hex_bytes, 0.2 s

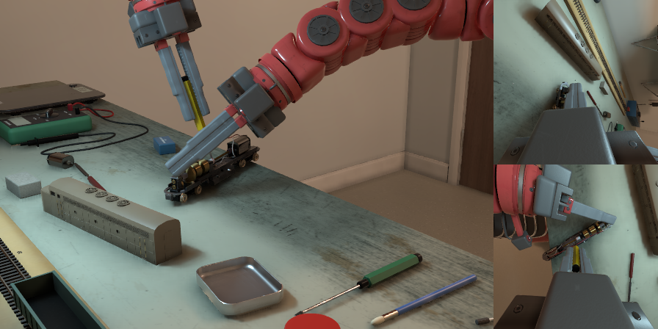R -74 194 801, 29 94 -16, -88 20 -42, 10. L -90 241 711, -77 57 -27, -61 -78 11, 0. Camera 1140, -1 32 95, 100 3 0

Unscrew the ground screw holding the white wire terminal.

800800800800800800FE3800800800800800800FFF
